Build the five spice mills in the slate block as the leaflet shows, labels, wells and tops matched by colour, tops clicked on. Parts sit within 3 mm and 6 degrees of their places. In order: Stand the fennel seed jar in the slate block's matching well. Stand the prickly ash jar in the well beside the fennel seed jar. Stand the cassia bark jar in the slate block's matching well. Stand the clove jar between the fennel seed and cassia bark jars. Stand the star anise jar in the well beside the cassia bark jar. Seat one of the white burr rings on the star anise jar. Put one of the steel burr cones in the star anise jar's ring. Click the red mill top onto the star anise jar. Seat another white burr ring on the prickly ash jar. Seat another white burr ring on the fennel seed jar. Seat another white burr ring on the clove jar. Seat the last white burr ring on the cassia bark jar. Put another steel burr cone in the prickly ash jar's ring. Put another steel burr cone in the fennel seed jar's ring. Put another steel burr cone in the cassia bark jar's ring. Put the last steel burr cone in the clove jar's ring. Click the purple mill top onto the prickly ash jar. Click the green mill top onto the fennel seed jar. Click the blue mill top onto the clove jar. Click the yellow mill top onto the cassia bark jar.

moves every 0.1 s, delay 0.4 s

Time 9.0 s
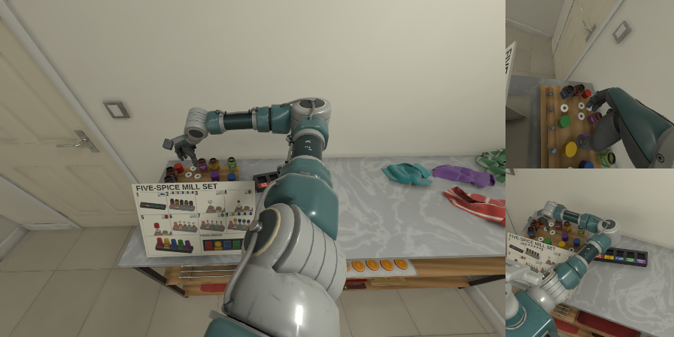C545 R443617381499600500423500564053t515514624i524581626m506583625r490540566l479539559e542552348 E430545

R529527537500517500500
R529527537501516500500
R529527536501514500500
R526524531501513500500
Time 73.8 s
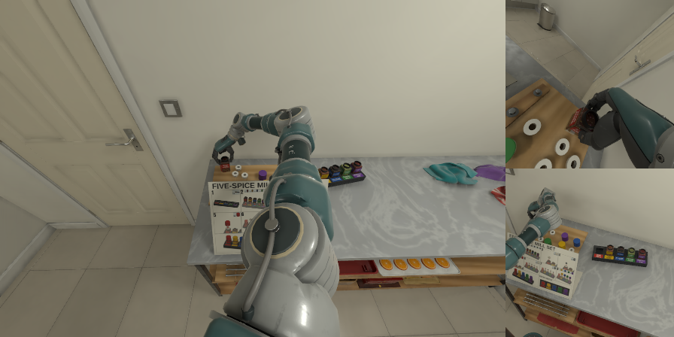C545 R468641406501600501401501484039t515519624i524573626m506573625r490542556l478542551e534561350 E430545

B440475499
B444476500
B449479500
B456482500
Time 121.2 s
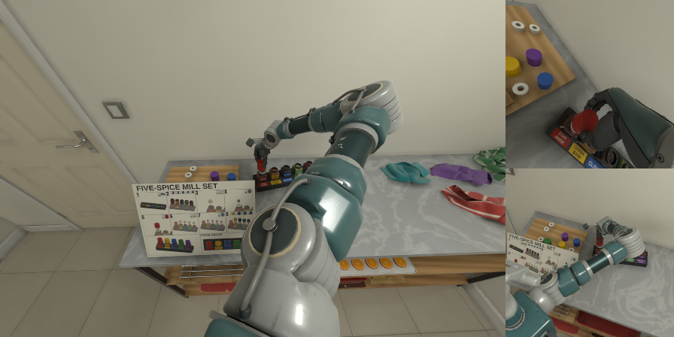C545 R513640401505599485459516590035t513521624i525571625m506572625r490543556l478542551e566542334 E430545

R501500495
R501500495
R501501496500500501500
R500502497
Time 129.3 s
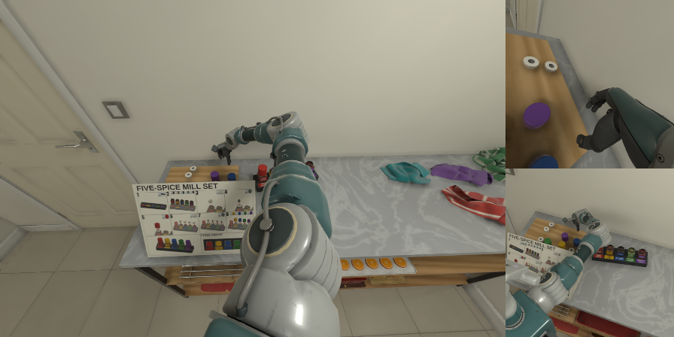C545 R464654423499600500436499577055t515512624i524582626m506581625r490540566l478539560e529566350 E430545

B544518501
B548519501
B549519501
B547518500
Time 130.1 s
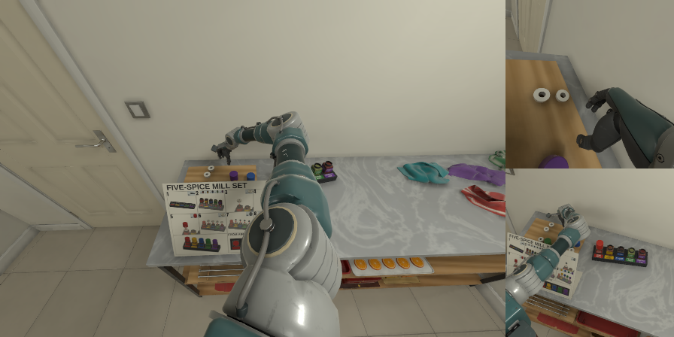C545 R464654423499600500436499577055t515512624i524582626m506581625r490540566l478539560e529566350 E430545

hold
hold
hold
hold
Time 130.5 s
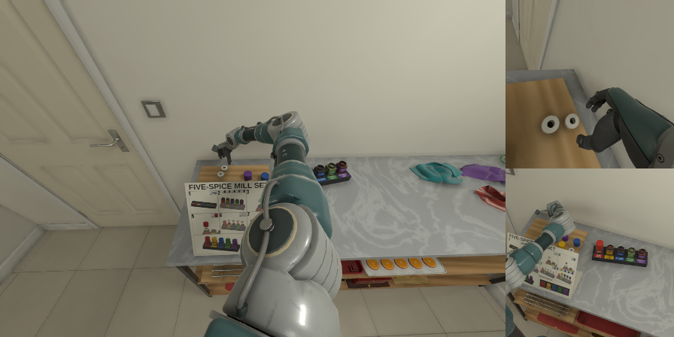C545 R465654423499600500436500577055t515512624i524582626m506581625r490540566l478539560e531565350 E430545

hold
hold
hold
hold
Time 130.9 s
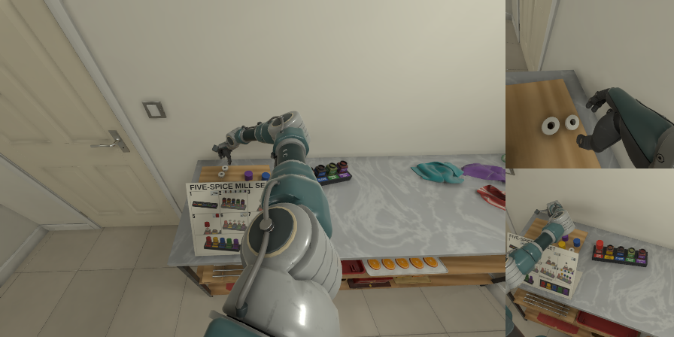C545 R464654423499600500436499577055t515512624i524582626m506581625r490540566l478539560e528566350 E430545

hold
hold
R498507495501500500500t500504500i500498500m500498500
R495515493t500514499i499493500m500494499r500500498l501500498
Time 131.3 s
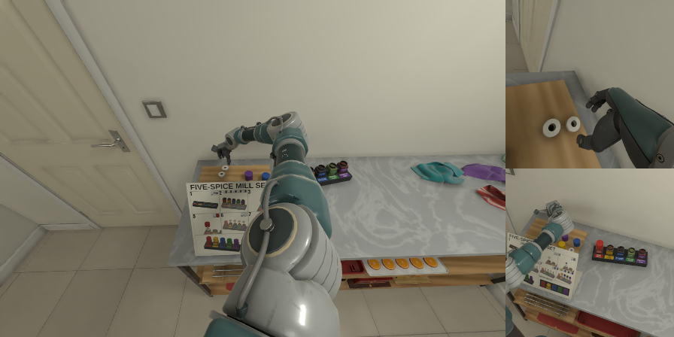C545 R464654423499600500436499577055t515512624i524582626m506581625r490540566l478539560e529566350 E430545

R496521493501500500500t500505500i500498500m500498500r499500500l501500499
R499522496t500497500r500500501
R501521497l500500501
R501517497
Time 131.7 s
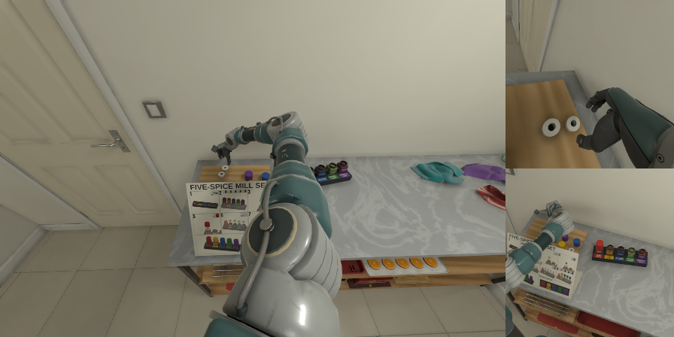C545 R463657422499600501436499576051t515514624i524580626m506580625r490540566l478539560e527567350 E430545

R500508497
hold
R500498496
hold
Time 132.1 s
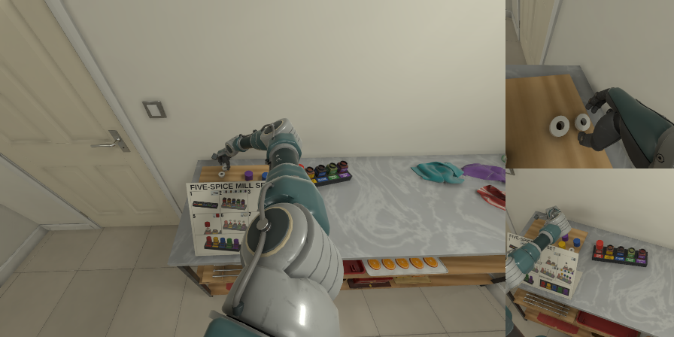C545 R463666422499600501436499577049t515515624i524579626m506579625r490540566l479539559e523573349 E430545

hold
hold
hold
hold
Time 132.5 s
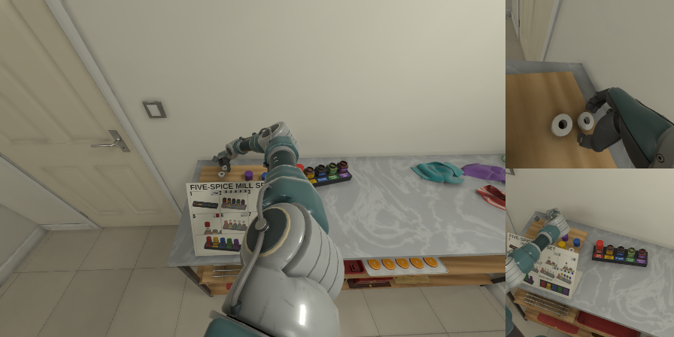C545 R463668422499600501436498577050t515514624i524579626m506579625r490540566l479539560e523573349 E430545

R500497496
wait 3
R500499497t500506500i500495500m500495500
R500500498
Rt500505500i500494500m500495500
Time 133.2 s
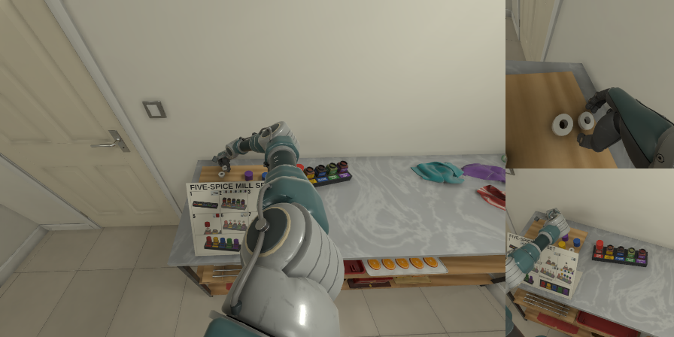C545 R463668422499600501436498577050t515514624i524579626m506579625r490540566l479539560e523573350 E430545

Rt500504500i500494500m500495500
Rt500504500i500494500m500495500
Rt500504500i500494500m500495500
Rt500504500i500494500m500495500
Rt500499500i500499500m500495500
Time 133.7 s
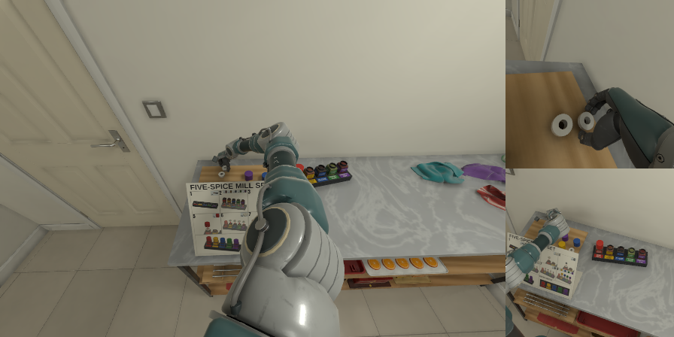C545 R463668422499600501436498577037t515520624i524572626m506572625r490540566l479539560e523574349 E430545

Rt500501500i500497499m500499500
R500497496t500507499i499496499m500499499r500500499l500500499
Rt501512498i499494499m500498499r500500497l500500498
R500496497t501514497i499493498m500496498l501500497
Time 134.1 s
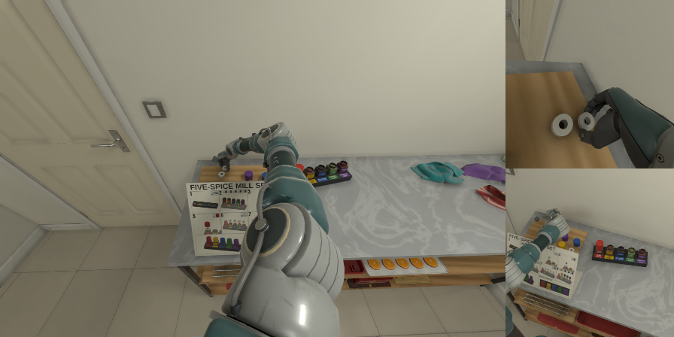C545 R463668422499600501436498577031t515522625i524568626m506567625r490540566l479539560e523574349 E430545

R500495497i499492498m500495498r500500497l501501497
R500493497t501513497i499491498m500494498r500500497
R501487497r500500497l501500498
R501480497r500500497l500500498
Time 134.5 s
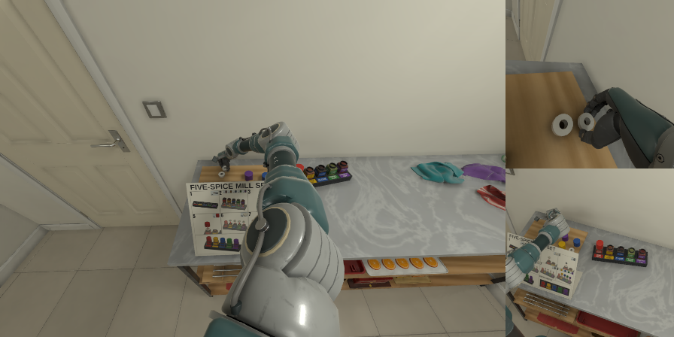C545 R463668422499600501436499577029t515523625i524567626m506567625r490540564l478539558e523573349 E430545

R500473497
R500470497m500495499r500501497l500500498
R500473497
R500480497l500501498
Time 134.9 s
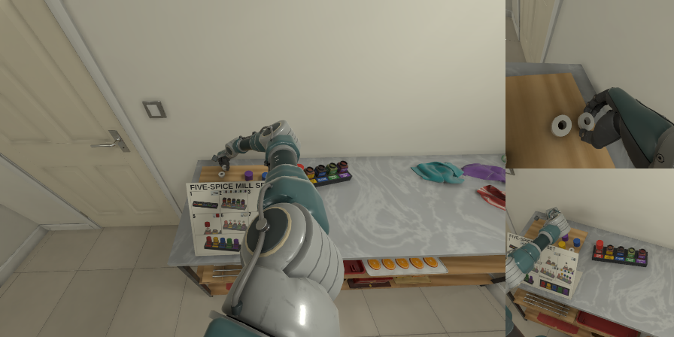C545 R463664422499600501436498577029t515523624i524567626m506566625r490540561l479540555e525570350 E430545

R500489497m500495498r499501498
R500496497
hold
Rt502513497r500502499l500501499
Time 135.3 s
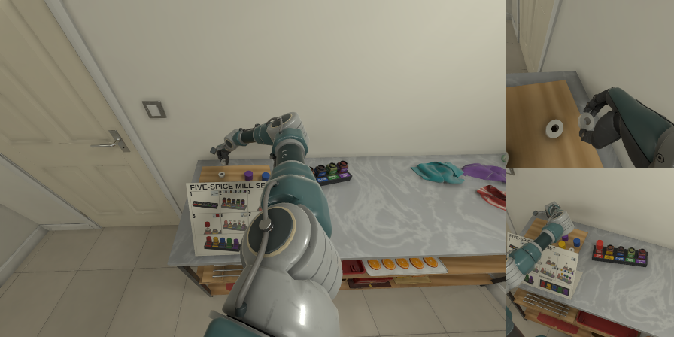C545 R463653422499600501436498577029t515523624i524567626m506566625r491541558l479540552e530565350 E430545

hold
hold
hold
R501499498
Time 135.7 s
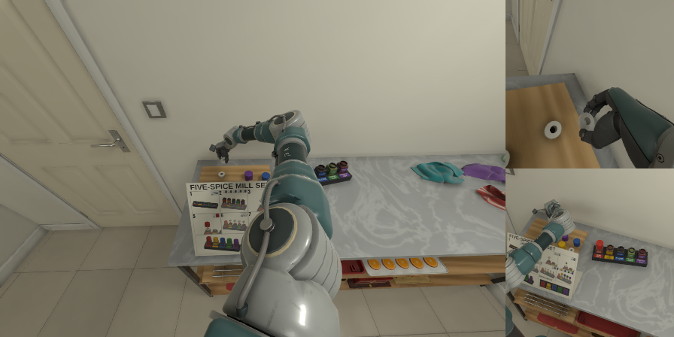C545 R463652422499600501436499577029t515523624i524567626m506566625r490542556l478541552e530565350 E430545

hold
hold
hold
B497499500
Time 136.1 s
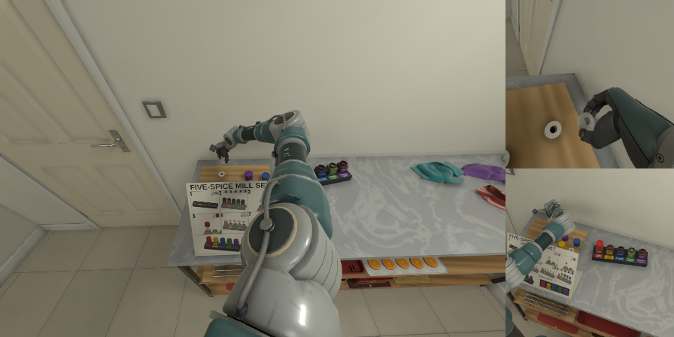C545 R463652422499600501436499577029t515523624i524567626m506566625r490543556l478542551e530565350 E430545

B487495500
B473489500
B460483499
B450480499
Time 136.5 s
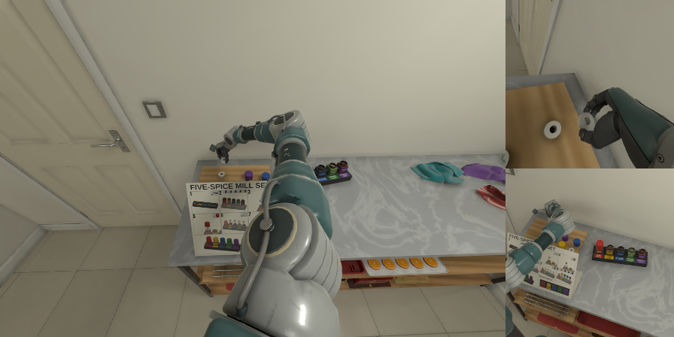C545 R463652422499600501436499577029t515523624i524567626m506566625r490543556l478542551e530565350 E430545

B445478499
B444477499
B448479499
B455482500
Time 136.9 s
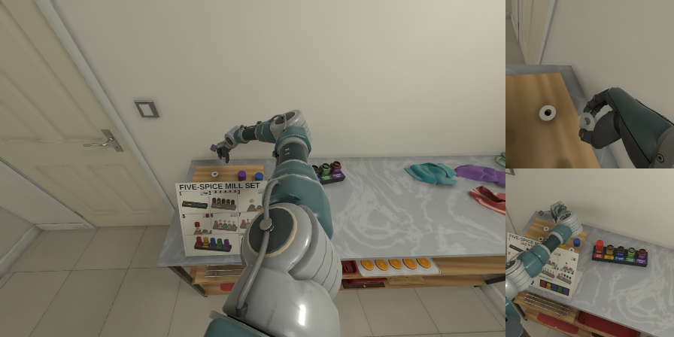C545 R464652422499600501436499577029t515523624i524567626m506566625r490543556l478542551e532564350 E430545

B466486500
B479491500
B492497500
hold
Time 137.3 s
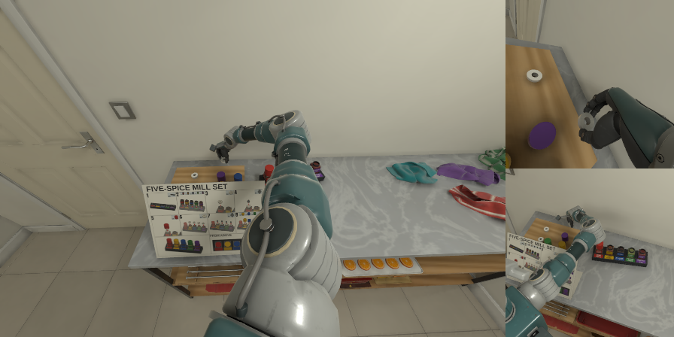C545 R462652422499600501436498577029t515523624i524567626m506566625r490543556l478542551e526565350 E430545

R497500497
hold
hold
hold
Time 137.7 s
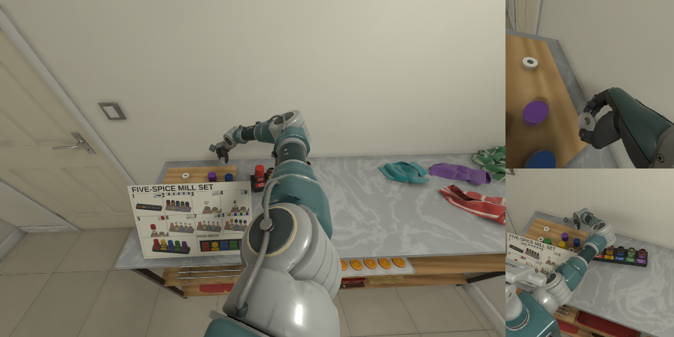C545 R462652422499600501436498577029t515523624i524567626m506566625r490543556l478542551e529565350 E430545

hold
hold
hold
R512496496500501500500
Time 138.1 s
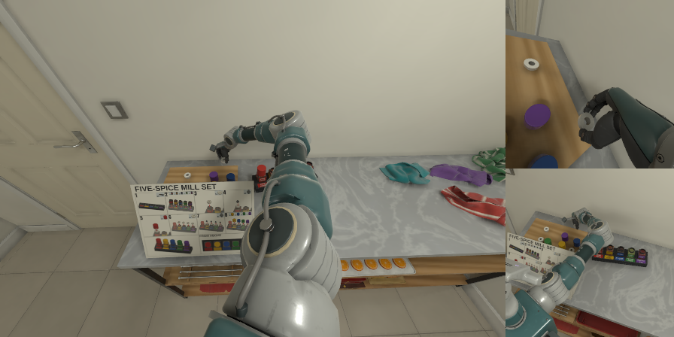C545 R463652422499600501436498577029t515523624i524567626m506566625r490543556l478542551e530565350 E430545

R525493496499502500500
R539490495499502499500
R546488494498503499500
R552488493498503499500
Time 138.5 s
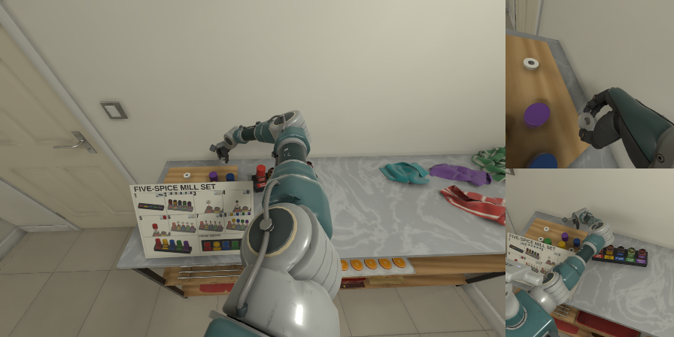C545 R465652421499600501436499577029t516523624i524567626m506566625r490543556l478542551e532564350 E430545

R553488493498503499500
R554489493498503499500
R554490493498503499500
R554491494498503499500
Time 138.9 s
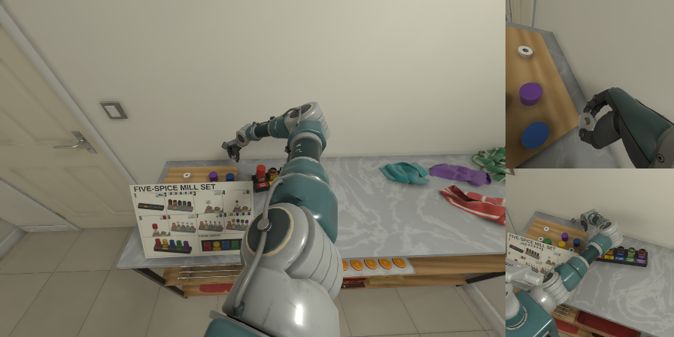C545 R486647420500600499440501580029t516523624i524567626m506566625r490543556l478542551e543556347 E430545

R554492494498503499500
R554493494497504499500e525499485
R554493494497504499500e524502485
R554494494497505499500
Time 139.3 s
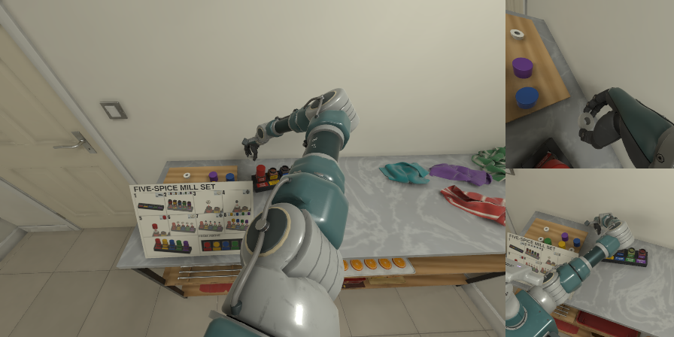C545 R507644419502600497443504582029t516523624i524567626m506566625r490543556l478542551e554547343 E430545

R555496494497505499500
R554497495498504499500
R554497495498504499500
R554498495497504498500
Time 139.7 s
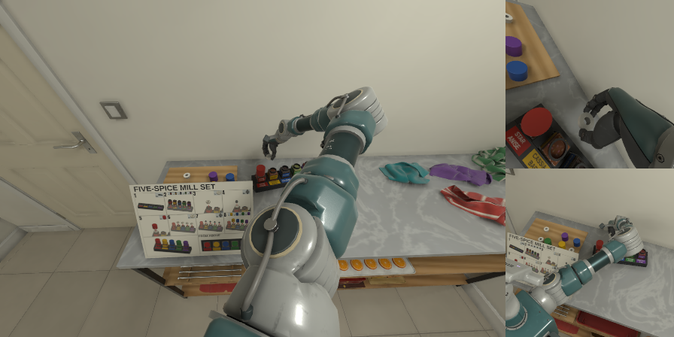C545 R530642418503600493448508585029t516523624i524567626m506566625r490543556l478542551e564545336 E430545

R554498495498504498500
R550498496498504499500e510520491
R545499496498504499500e508523494
R533503496498503499500
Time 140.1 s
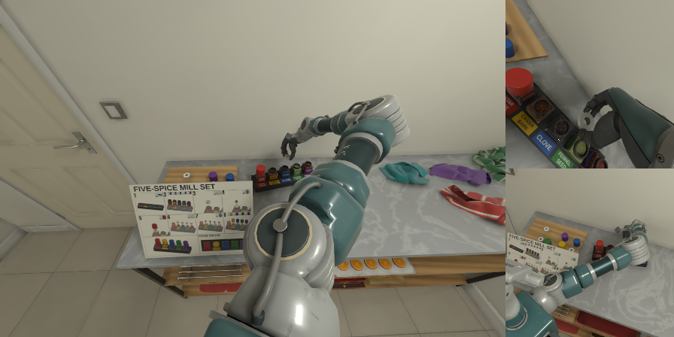C545 R554641416504599489454512588029t516523624i524567626m506566625r490543556l478542551e572548330 E430545

R520507497e498521501
R508505498500500499500e498517502
Re498510502
hold
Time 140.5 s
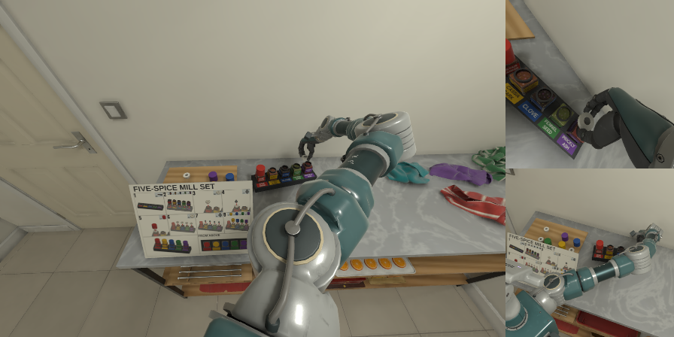C545 R575642415504599485459515590029t516523624i524567626m506566625r490543556l478542551e576555327 E430545

hold
hold
hold
R497499499
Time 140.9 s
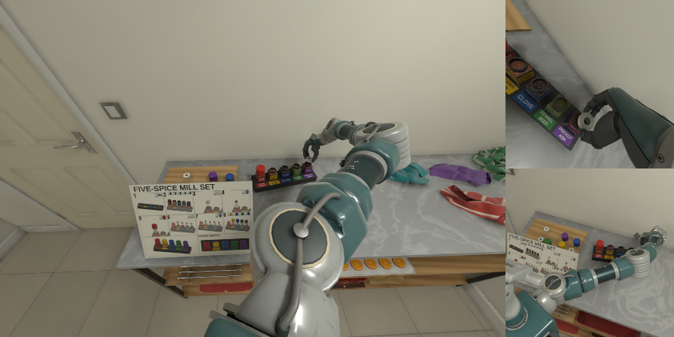C545 R577643415505599485459515590029t516523624i524567626m506566625r490543556l478542551e577559326 E430545

R496499500
hold
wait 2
R499504498501500500500
R500509498
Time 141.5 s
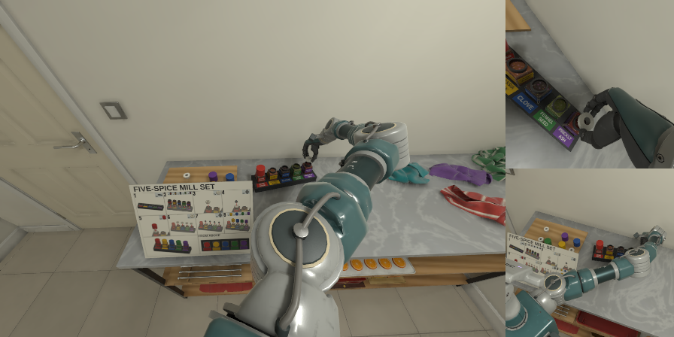C545 R576643415505599485459515590029t516523624i524567626m506566625r490543556l478542551e576559326 E430545

R500510498
R499507499e495514503
R498504498e497513501
R498502498e496509502
R498501499
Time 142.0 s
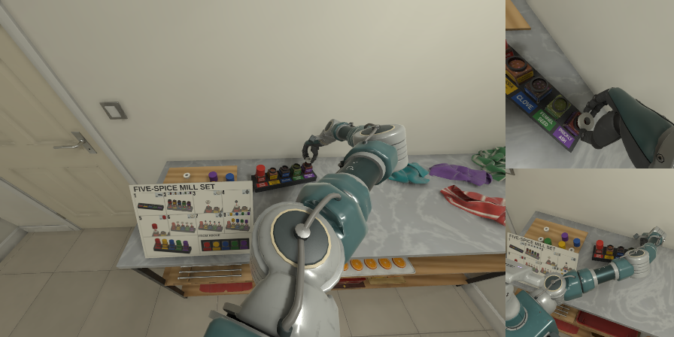C545 R576646416504599486459514590029t516523624i524567626m506566625r490543556l478542551e576561327 E430545

R497500501
R497500501500500499500
R497499500501500499500
R498500499503500501500
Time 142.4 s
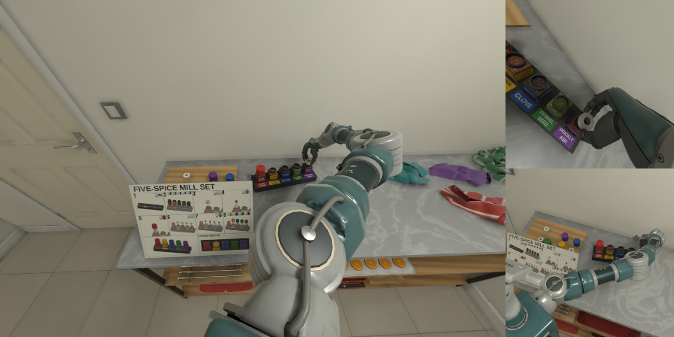C545 R576649416504599486459514590029t516523624i524567626m506566625r490543556l478542551e576564327 E430545

R499501497505500502500
R499502495507500503500
R499502494508500504500
R500502495508500504500
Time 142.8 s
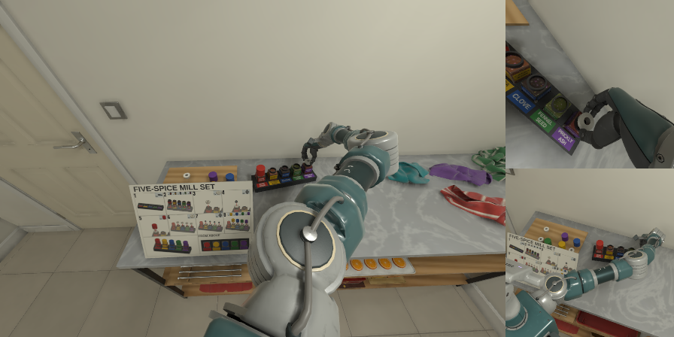C545 R576649417504599488459513590029t516523624i524567626m506566625r490543556l478542551e576565326 E430545

R500502496507500503500
hold
R498500497502500500500
R498500498
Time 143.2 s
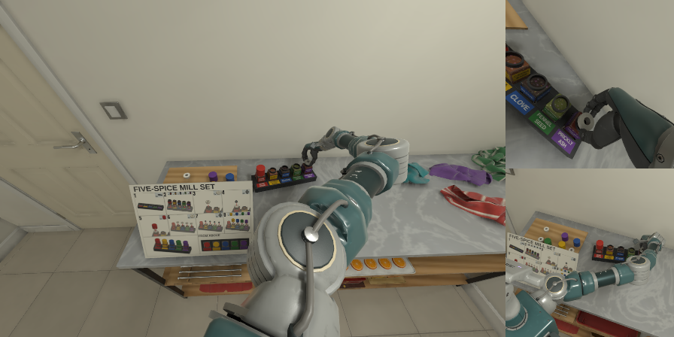C544 R576650416499600499459501591029t516523624i524567626m506566625r490543556l478542551e581568320 E430545

R499500498500500500500
hold
hold
R498499499t501510498i499494498m500497499
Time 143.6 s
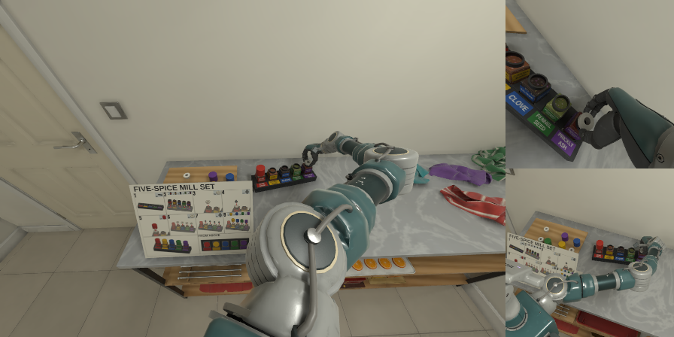C544 R576651415498600503459497591028t515523624i524567626m506566625r490543556l478542551e582569318 E430545

Rt500503500i500498500m500499500
Rt500499500i500501500m500501500
R498496498t500499500i500501500m500501500
R497487498t500498500i500502500m500502500
R494477499t500498500i500502500m500502500
R481476499499497500500t500495500i500507500m500507500r500499501l500499501
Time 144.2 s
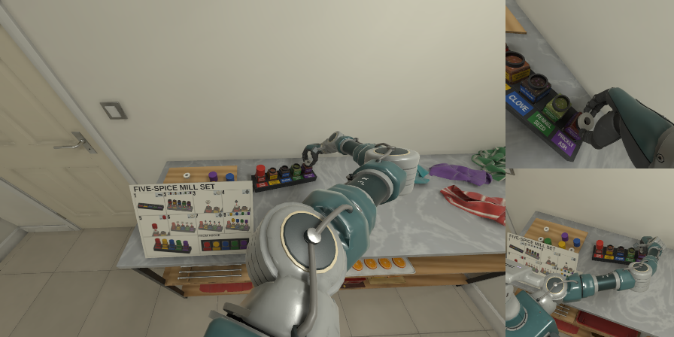C544 R576651415498600502459497591030t515522624i525568626m506567625r490543556l478542551e582569318 E430545

R467482500498494500500i499508500m500508500r500499502
R453489502497491500500t500498500i499506499r500498506l501498505e488486516
R446493502497490500500r500499504l501499504e485488520
R442495502497489500500r500499507e483495521
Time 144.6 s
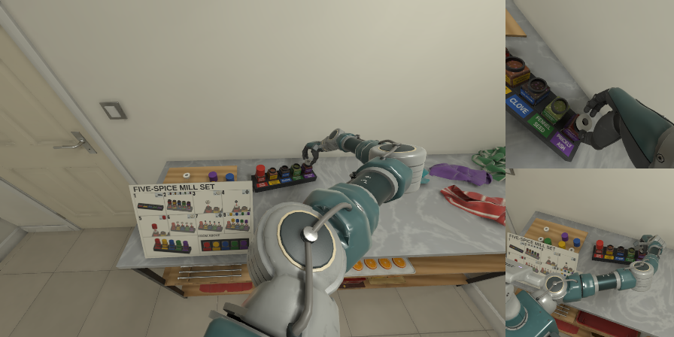C545 R575644415498600502458497591035t515520624i525570626m506569625r490543556l478542551e584563317 E430545

R442496501497489500500r500499505l501499503
R442495501497490500500r500499503
R442496501497490500500i500499500r500500502l500499502
R442497501497490500500r500500501l500500502
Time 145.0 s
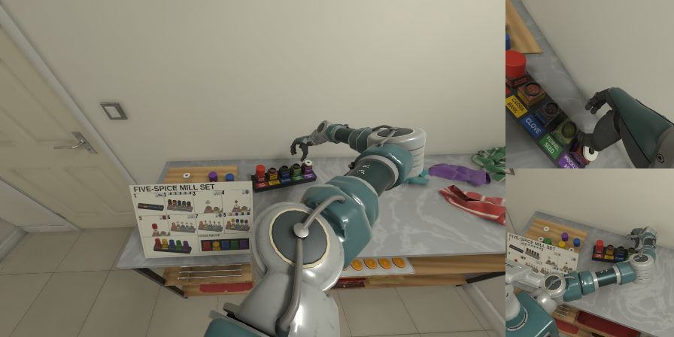C545 R555640416498600498447500585045t515516624i524577625m506577625r490541561l478540555e579557324 E430545

R442498500497490500500
R442498500498491500500
R442499499498491500500
R443501497498493500500
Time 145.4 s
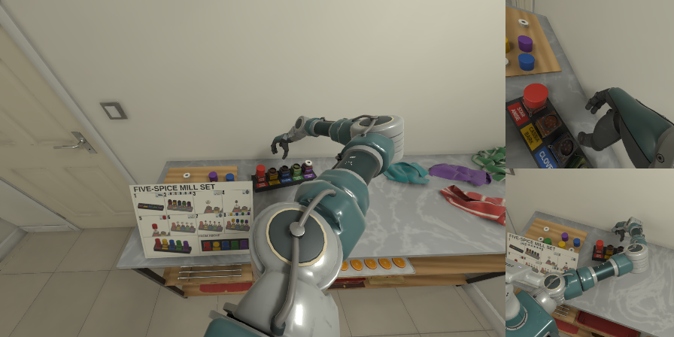C545 R531639417499600493434504575045t515517624i524577625m506577625r490540566l479538558e570556332 E430545

R443502496499496500500
R443503496501502500500
R444505495502508499500
R444506493503511499500
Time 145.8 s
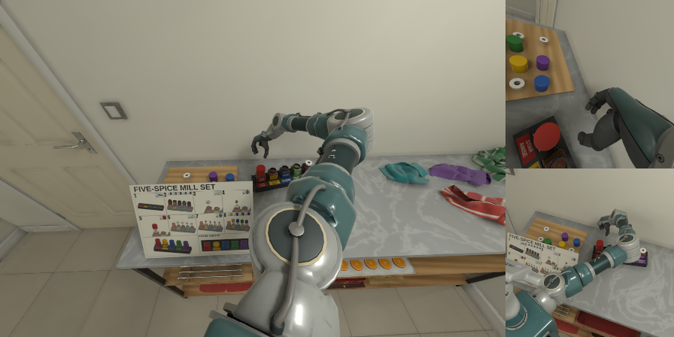C545 R503639416500599489424507564045t515517624i524577625m506577625r490540566l479539559e558556341 E430545

R444507492503512500500
R445507492503512500500
R445508493503511500500
R445509493504511500500
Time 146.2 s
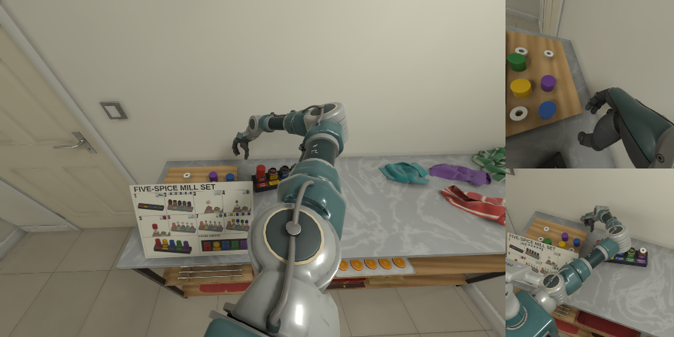C545 R482641415501600490428507569045t515517624i524577625m506577625r490540566l479539559e546557346 E430545

R445509492504511500500
R445509492503510500500
R445509492503510500500e445511502
R446510492503510500500e442511498
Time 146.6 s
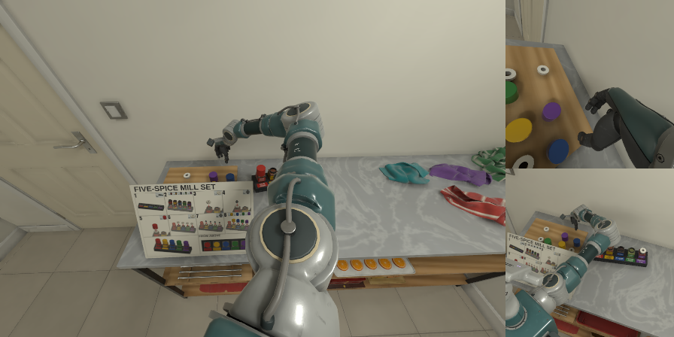C545 R458644412499600494440504580045t515517624i524577625m506577625r490540566l479539559e530560350 E430545

R447508492503510500500e442511493
R454508492503510500500
R461508493503510500500
R473509495
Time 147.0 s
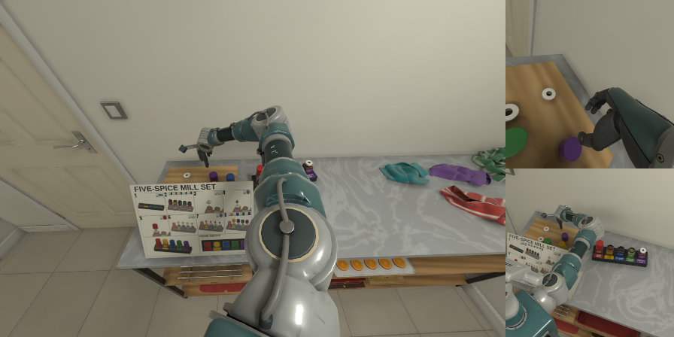C545 R434649409499600498453501588045t515517624i524577625m506577625r490540566l479539559e509563351 E430545

R482510496501502500500
R493507497
hold
hold
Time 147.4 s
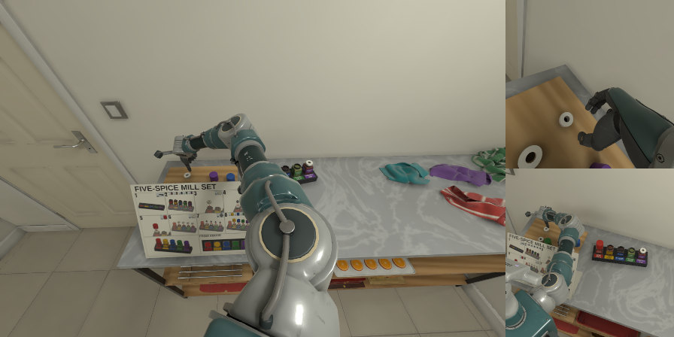C545 R414654407499600501466499594045t515517624i524577625m506577625r490540566l479539559e490569346 E430545

R501498498
R500500498
R500507497
R501514496
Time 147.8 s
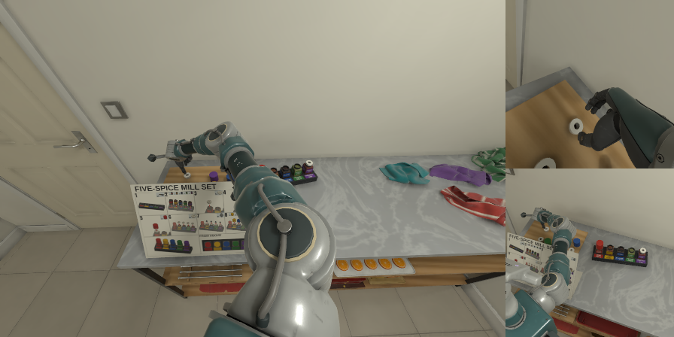C545 R412656407499600501466498594045t515517624i524577625m506577625r490540566l479539559e487571344 E430545

R501518496
R502520497
R502518497
R501515497
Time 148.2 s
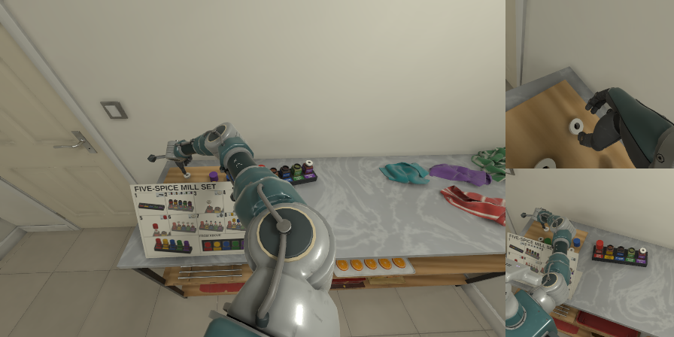C545 R412659406499600502466498594045t515517624i524577625m506577625r490540566l479539559e485573343 E430545

R501508498
hold
hold
hold
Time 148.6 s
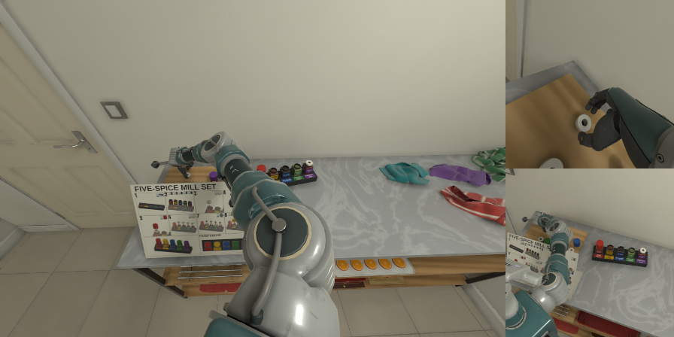C545 R412667406499600502466498594045t515517624i524577625m506577625r490540566l479539559e482579340 E430545

hold
R502498497
R503498497
R504497497
R504497497
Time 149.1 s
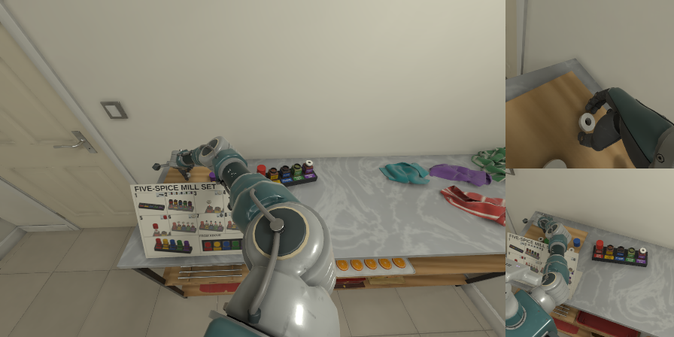C545 R412668406499600502466498594045t515517624i524577625m506577625r490540566l479539559e481580340 E430545

hold
hold
hold
R500500497t500505500i500496500m500495500
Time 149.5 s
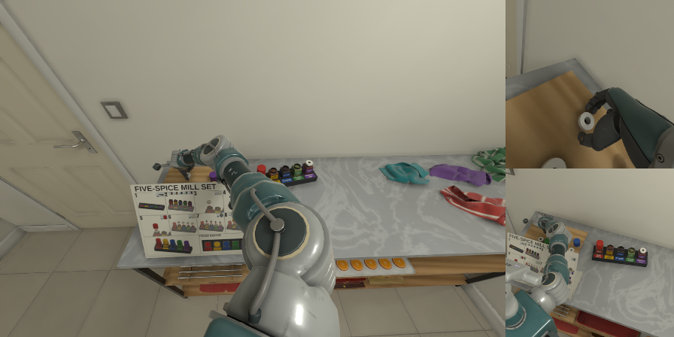C545 R413668406499600502466498594045t515517624i524577625m506577625r490540566l479539559e482579341 E430545

hold
Rt500505500i500496500m500495500
Rt500504500i500496500m500495500
Rt500504500i500496500m500495500
Rt500504500i500496500m500495500
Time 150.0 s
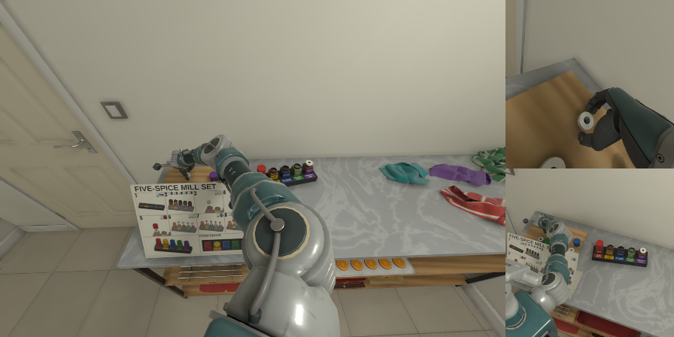C545 R412668406499600502466498594040t515519624i524574625m506574625r490540566l479539559e482579340 E430545

Rt500499500i500496500m500500499
Rt500504499i500499500m500498499
R501498498t500509498i500499499m500496498r500500498l500501499
R501497498t501512497i499498499m500495499r500500497l501500497
